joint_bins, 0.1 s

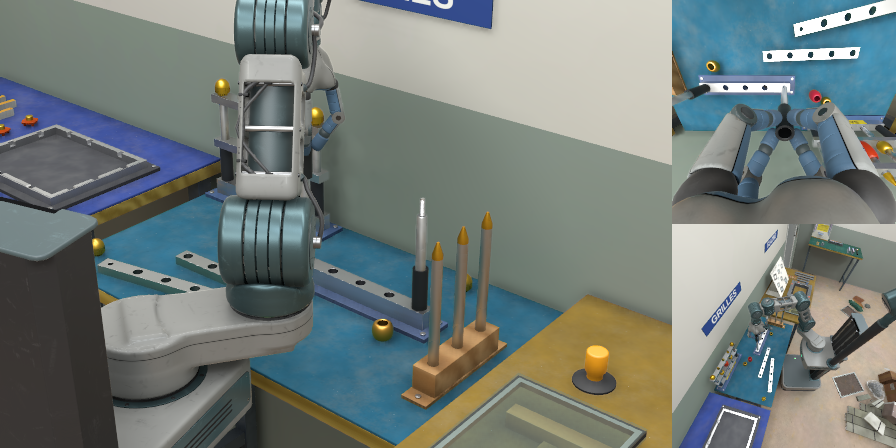R joints 48 -70 20 79 0 81 -9, 553 30 1058, 0 0 -100, 86 51 0, 19, tips 0 -17 158, 19 0 157, 0 22 158, -20 0 157. Torso joints 583. Base. Camera -829 -721 1709, 80 40 -45, 45 -90 -1

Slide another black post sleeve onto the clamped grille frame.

131 120 128 139 139 114 122 7 128 129 128 126 128 127 128 127 128 130 128 128 128 128 128 128
